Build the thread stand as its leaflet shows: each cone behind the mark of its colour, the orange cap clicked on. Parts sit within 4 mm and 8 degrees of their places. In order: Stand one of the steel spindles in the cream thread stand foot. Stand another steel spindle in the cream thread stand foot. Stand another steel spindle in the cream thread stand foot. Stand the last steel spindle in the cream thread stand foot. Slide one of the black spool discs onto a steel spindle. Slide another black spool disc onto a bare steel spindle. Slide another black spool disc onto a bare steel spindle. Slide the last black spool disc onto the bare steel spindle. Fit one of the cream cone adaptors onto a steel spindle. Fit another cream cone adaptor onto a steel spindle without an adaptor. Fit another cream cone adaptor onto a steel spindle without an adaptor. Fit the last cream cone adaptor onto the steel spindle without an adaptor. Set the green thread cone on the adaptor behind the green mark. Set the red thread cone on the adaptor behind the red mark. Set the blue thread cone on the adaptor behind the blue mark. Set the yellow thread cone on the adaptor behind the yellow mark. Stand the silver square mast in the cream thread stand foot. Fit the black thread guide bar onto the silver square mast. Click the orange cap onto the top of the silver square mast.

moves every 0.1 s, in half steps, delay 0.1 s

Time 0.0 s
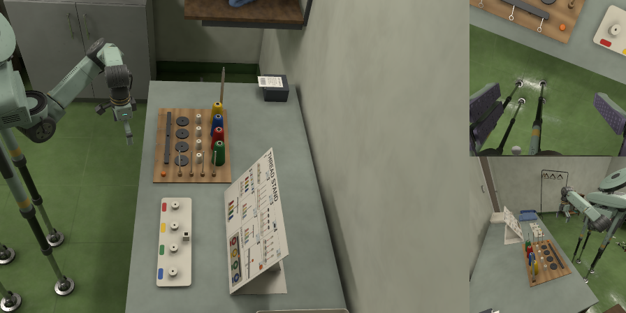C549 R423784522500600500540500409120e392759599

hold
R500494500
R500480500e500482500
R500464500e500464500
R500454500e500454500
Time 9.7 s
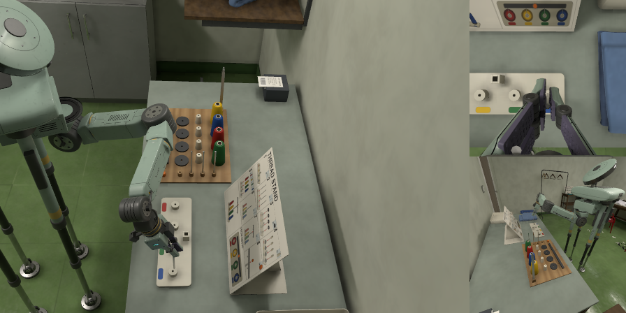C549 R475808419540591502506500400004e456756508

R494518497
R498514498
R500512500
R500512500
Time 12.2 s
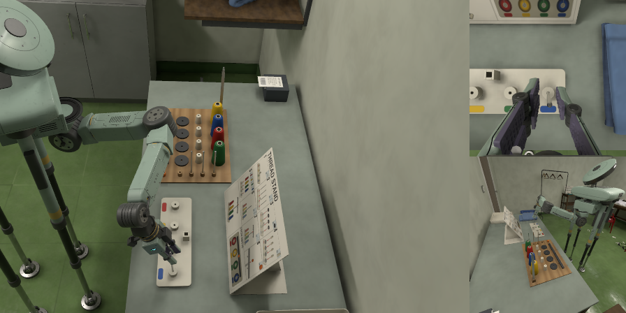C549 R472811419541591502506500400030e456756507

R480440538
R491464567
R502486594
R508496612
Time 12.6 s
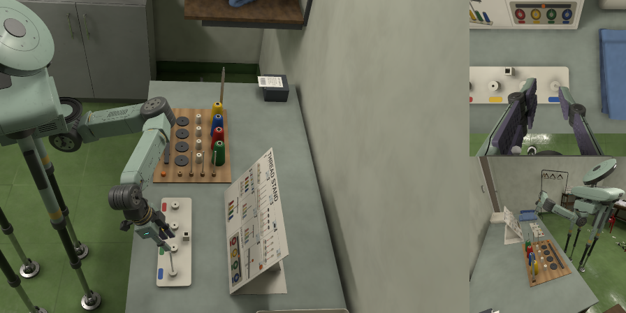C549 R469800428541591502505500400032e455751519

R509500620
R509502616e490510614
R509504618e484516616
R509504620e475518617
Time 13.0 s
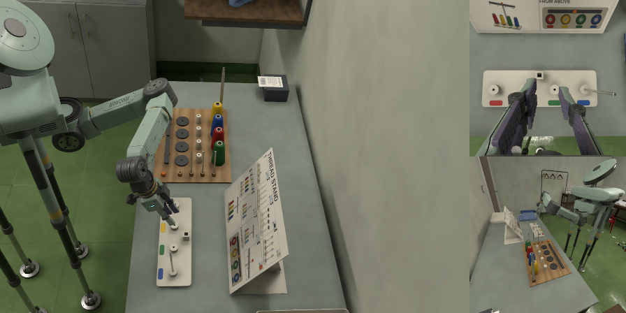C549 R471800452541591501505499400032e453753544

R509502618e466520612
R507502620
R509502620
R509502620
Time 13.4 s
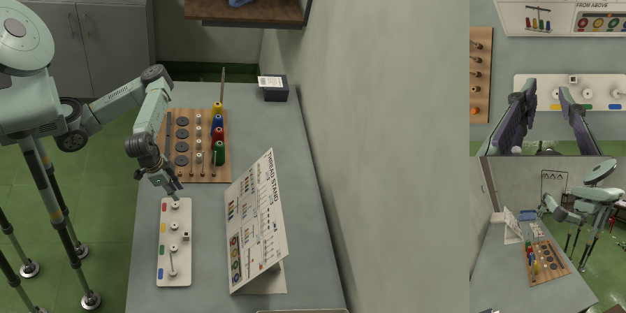C549 R472800480541591502505499400032e445758569

R509502616
R509502616
R509502616e417524587
R508502614e406510579
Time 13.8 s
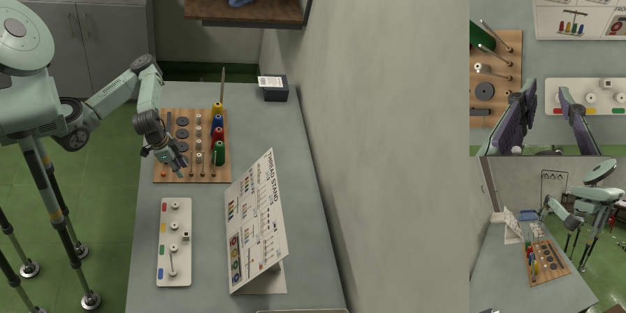C549 R474800501541591501505499400032e429764589

R507500602e415514566
R505500586
R504502560
R502502540
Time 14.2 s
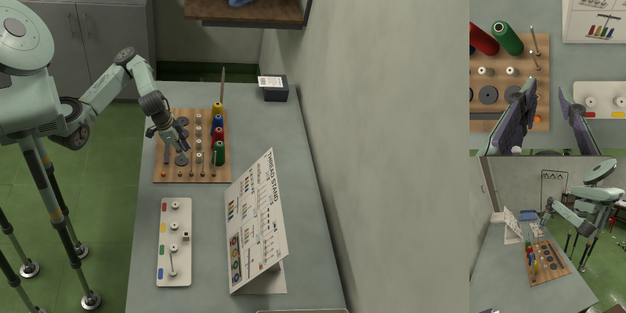C549 R475800521541591502505499400032e414769601

R502500518
hold
R500500500
hold
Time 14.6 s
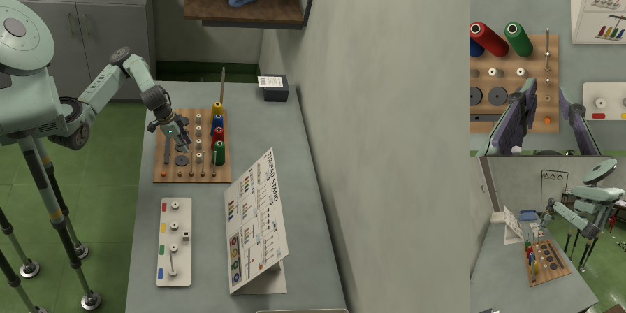C549 R476800525541591502506500400032e412769602

hold
hold
R508516501500500500490
R516532500
R522548502
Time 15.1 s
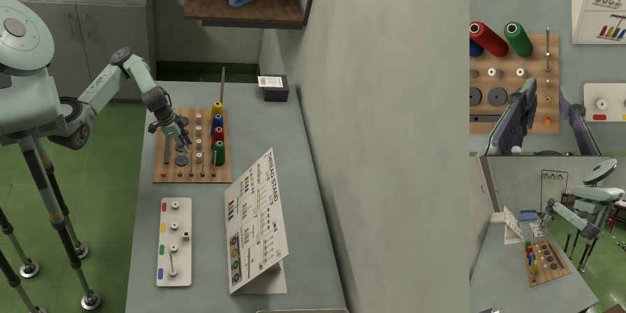C549 R477803525541591502506500400027e413771602

R526558501
R524554501
R520544502
R512530501
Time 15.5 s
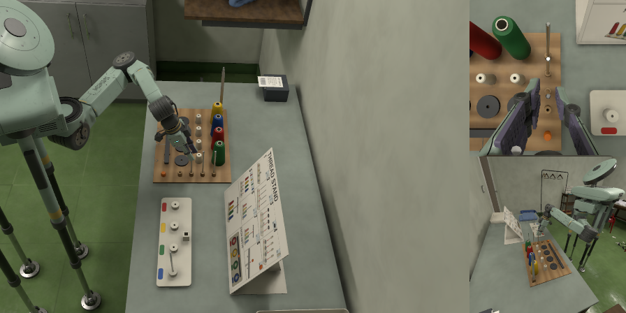C549 R482814525540591502506500400022e415776602

R506518499
R504506500
hold
R500500500
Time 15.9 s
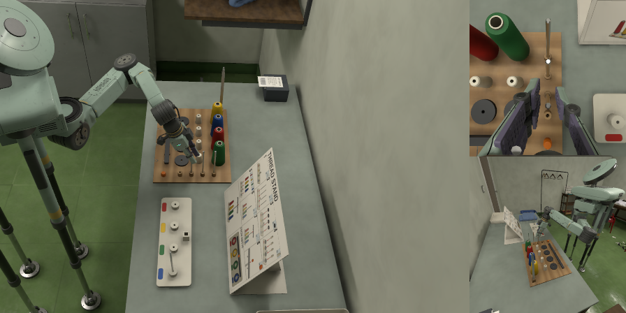C549 R483817526541591502506500400022e415777602

R498500500500500500478
hold
R500500500
hold
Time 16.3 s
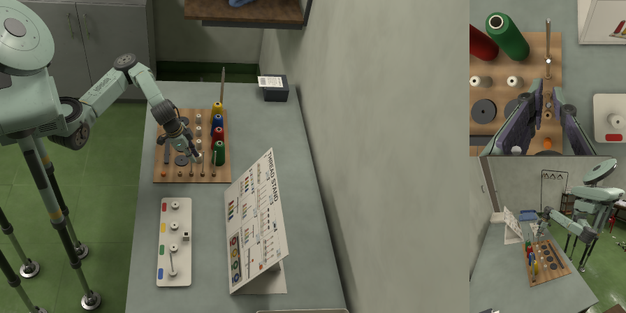C549 R483817526541591502506500400006e415777602

hold
hold
hold
hold
R500482500
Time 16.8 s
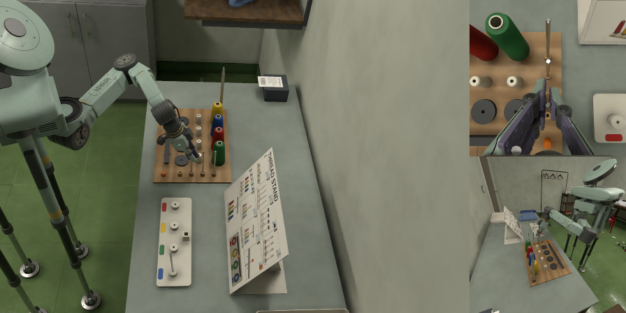C549 R483817525541591502506500400004e415777602

R500464498
R499454490
R497454476
R494470446
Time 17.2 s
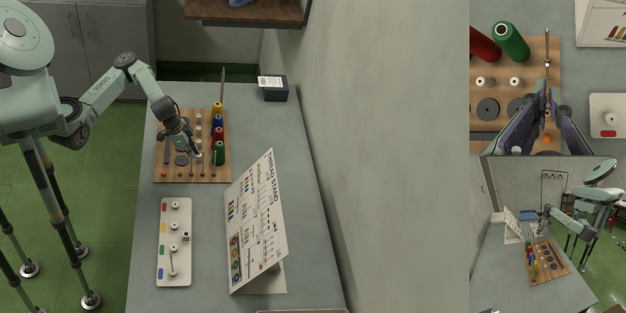C549 R483809524541591502506500400004e417772600

R493488416e563472453
R491500396e578474437
R488502389
R485502385
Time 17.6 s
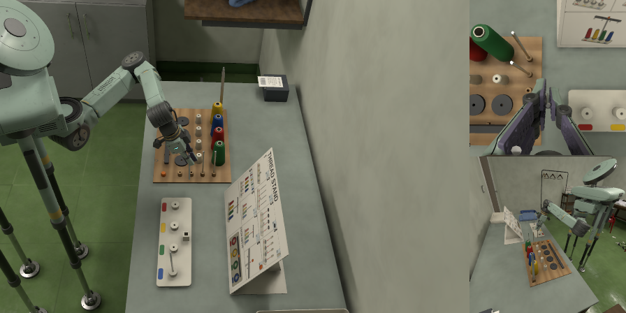C549 R481807506541591503506500400004e432765588

R487502385
R489502384
R487502385
R487500385e557484395
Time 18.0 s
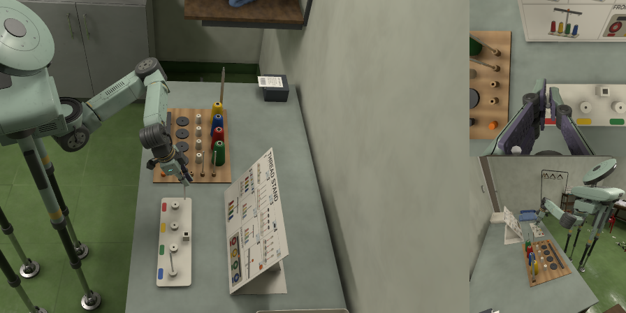C549 R479807482540591503506500400004e446759568

R488500387
R488502387
R488502391
R489500403
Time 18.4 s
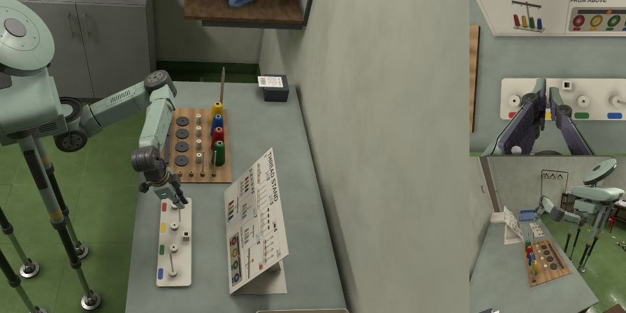C549 R476808458540592503506500400004e455756544

R491500418
R494500444
R496500462
R498500484
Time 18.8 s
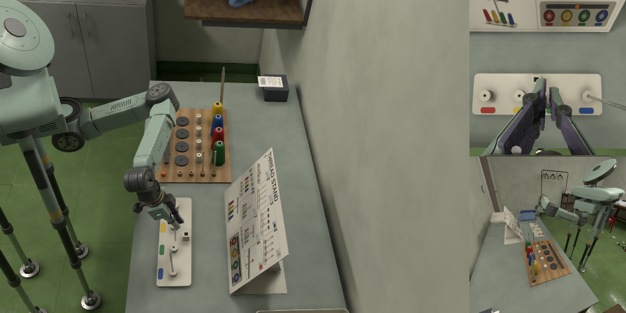C549 R474808443540591503506500400004e457755531

hold
hold
hold
hold
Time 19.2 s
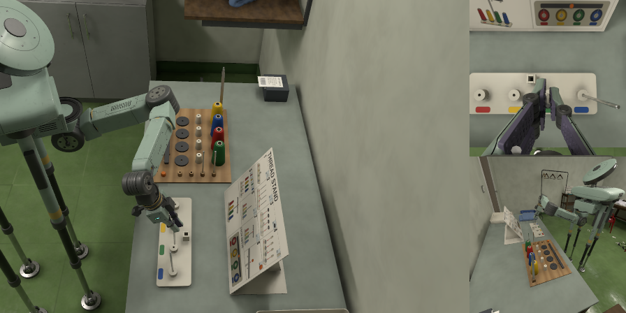C549 R474808442541591502506500400004e457755530

R498508498
R495516494
R495518494
R498514498
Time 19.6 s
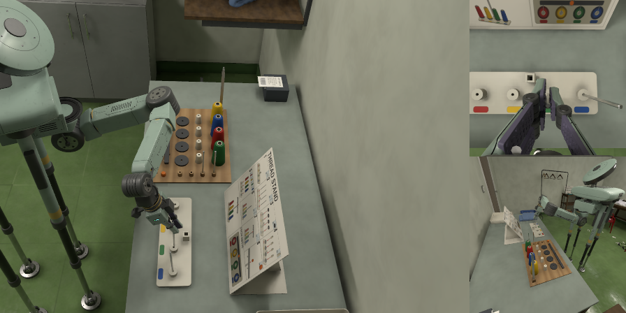C549 R473811441541591502506500400004e457756530

R500512500
R500512500
R500516500
R500518500
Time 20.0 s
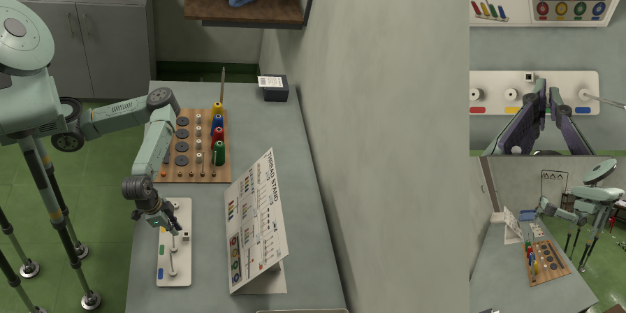C549 R473813441541591502506500400004e458757530

R500518500
R500516500
R500510500
hold
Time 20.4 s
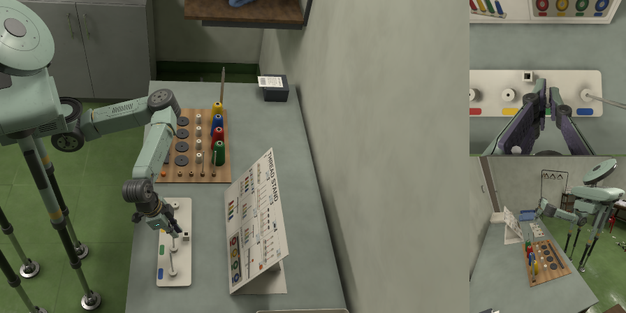C549 R473816441541591502506500400004e458758530

hold
R500502500500500500516
hold
hold
hold
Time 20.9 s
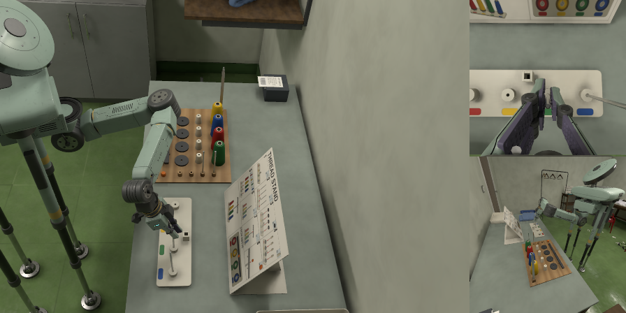C549 R473816441541591502506500400014e458758530

hold
hold
hold
hold
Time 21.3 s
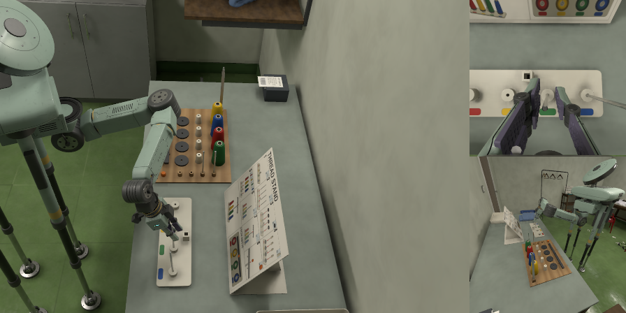C549 R473816441541591502506500400022e458758530

R494482501500500500510
R486462500e496488498
R478440500
R475430507
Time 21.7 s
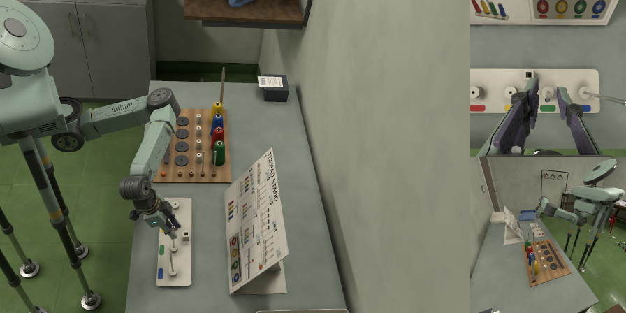C549 R471809441541591502506500400032e457756529

R483438528
R498458555
R513482581
R521496598
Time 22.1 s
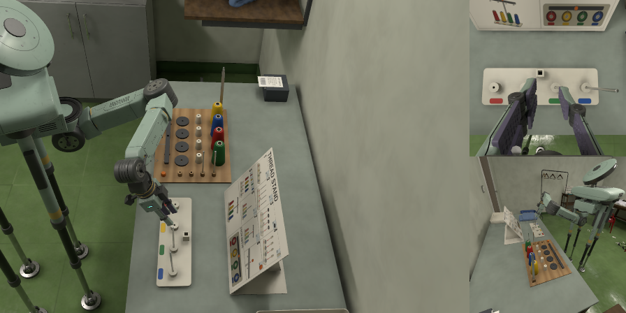C549 R470800454541591502506500400032e454752540

R525502604
R526500610e471524606
R526500610e465528602
R526502606e458528597
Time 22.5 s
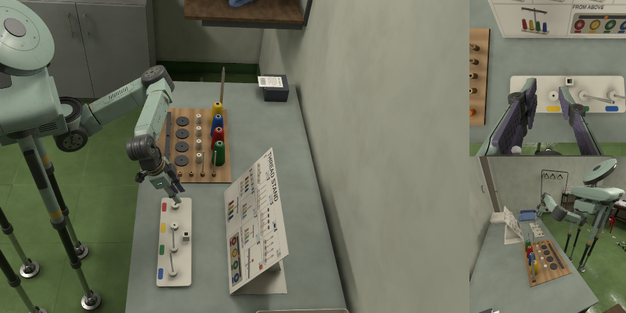C549 R475800476541591502505499400032e448756562

R526502608e452530594
R526500610
R524500606
R526502608
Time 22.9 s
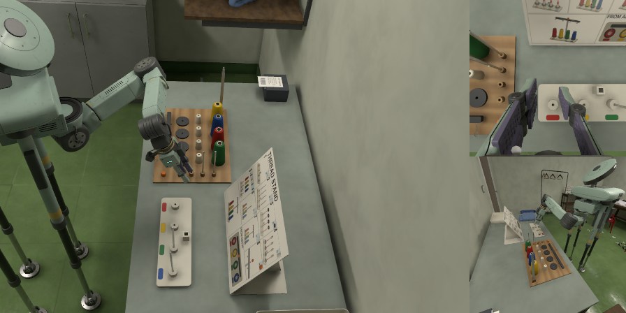C549 R480800496541591501505499400032e436763582

R526502606
R523502604
R520500592
R518500576
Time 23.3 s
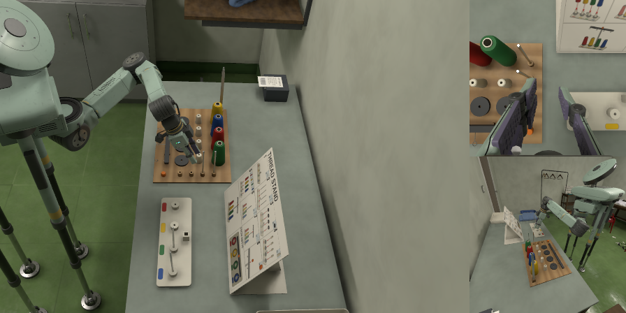C549 R485800518541591502505499400032e423770595

R514500551
R508500533
R504500516
hold
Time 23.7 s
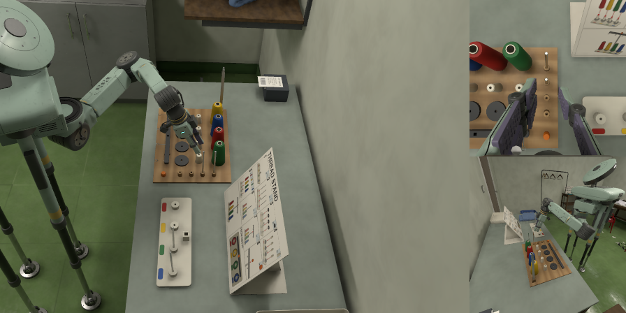C549 R487800526541591502505499400032e418772599

hold
R500500500
R500502500500500500490
R506514501e508514497
R514530500
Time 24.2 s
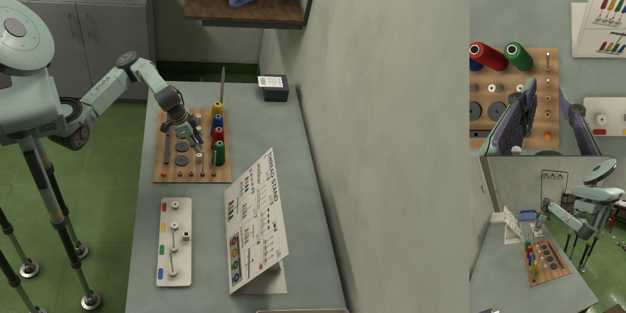C549 R487801526541591502506500400030e419773599

R522548500
R526560501
R526556501
R520544502
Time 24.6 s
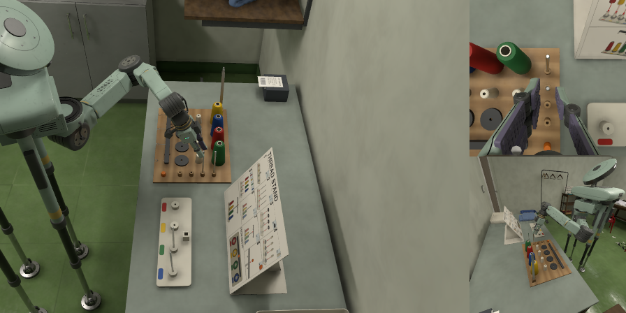C549 R492812526540591502506500400022e421778599

R512530503
R508518501
hold
hold
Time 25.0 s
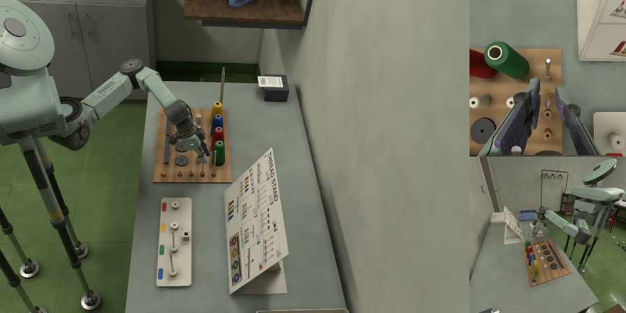C549 R494817526541591502506500400022e421781599

hold
R500500500500500500478
hold
hold
hold
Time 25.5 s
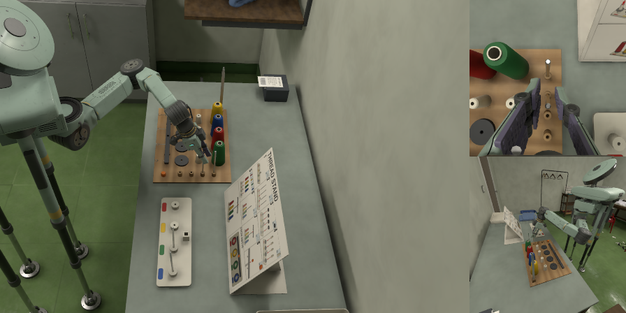C549 R494817526541591502506500400015e421781599

hold
hold
hold
hold
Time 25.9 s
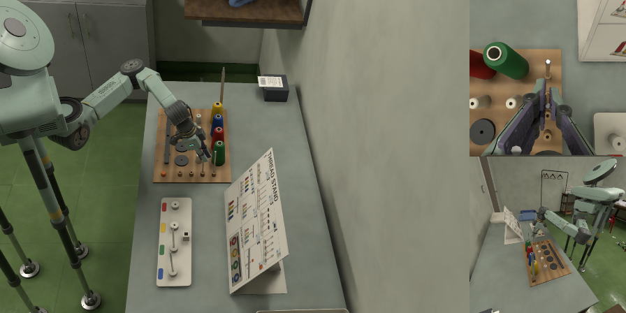C549 R494817526541591502506500400004e421781599

hold
hold
R500484500
R498466498
R497454492
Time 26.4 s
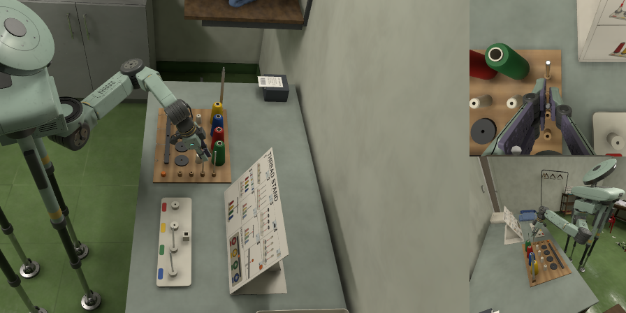C549 R494813526541591502506500400004e421779599

R494454483
R485470457
R477486432e539478468
R470498411e553480454
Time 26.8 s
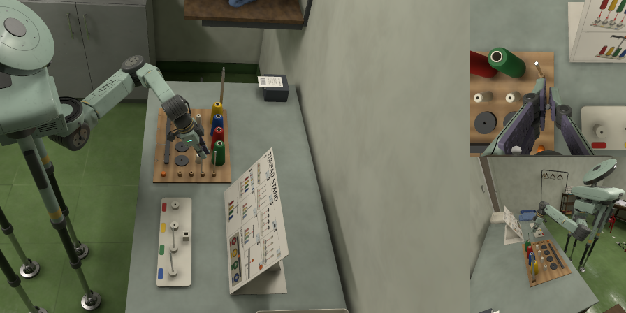C549 R491807518541591502506500400004e426773594

R467502401e558478445
R465502399e560478439
R465502401
R465502397
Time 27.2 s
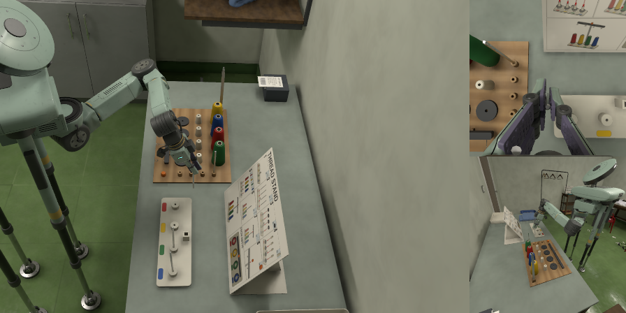C549 R484807497541591502506500400004e438768582

R465502397
R463502397
R466502405
R471502417
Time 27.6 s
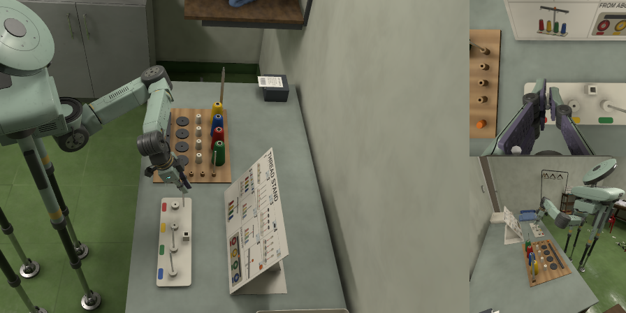C549 R477808476541591503506500400004e449763564

R476502430
R483500452
R489500469
R494500485
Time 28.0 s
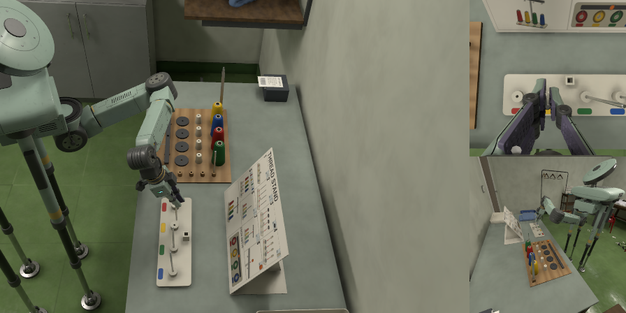C549 R473808464541591502506500400004e453760553

hold
hold
hold
R496508498e506512495
R494514497e505512493
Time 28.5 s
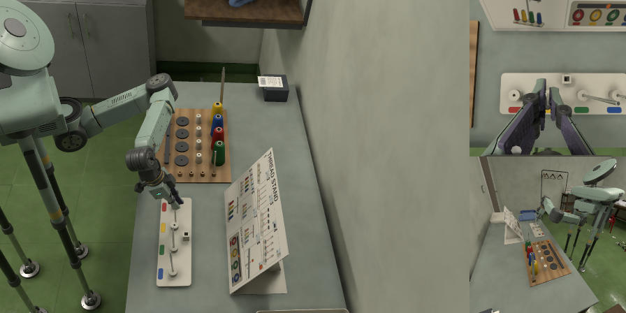C549 R473808464541591502506500400004e454761553

R496516496
R498514498
R498512500
R500514500
